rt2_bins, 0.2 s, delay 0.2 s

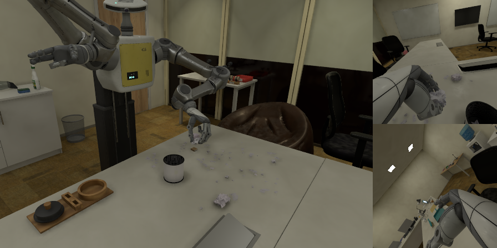R 363 -533 1268, 72 -69 -5, -69 -71 -9, 104, tips 9 -10 133, 26 112 135, 7 113 135, -11 44 72. L 597 -90 900, 18 -41 -90, -96 -25 -8, 23, tips 15 -27 134, 26 -67 135, 6 -67 135, -11 -44 68. Base. Camera 1160 -887 1365, -57 73 -37, 78 62 2

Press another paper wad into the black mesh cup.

0 128 128 128 128 128 128 0 128 128 128 128 128 128 128 128 128 128 128 128 118 95 124 127 128 121 201 128 128 128 128 128 128 128 128 128 128 128 128 128 128 128
